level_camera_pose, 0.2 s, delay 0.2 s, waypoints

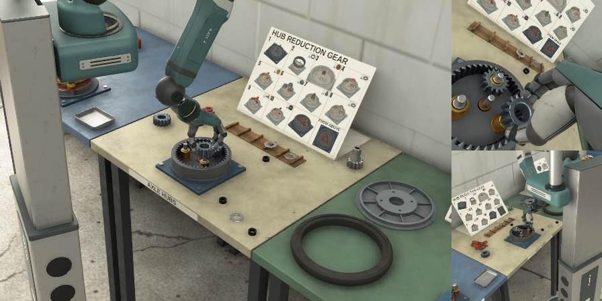R -27 973 1552, -2 100 4, 88 0 47, 47, tips 16 15 124, 23 78 125, 7 77 125. Base. Camera 1084, 2 54 84, 100 -3 0
R493743638498600504588500547047t500500500i500500500m500500500 B500500500

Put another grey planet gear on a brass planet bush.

R493743638498600504588500547032t501514498i500492499m500494498
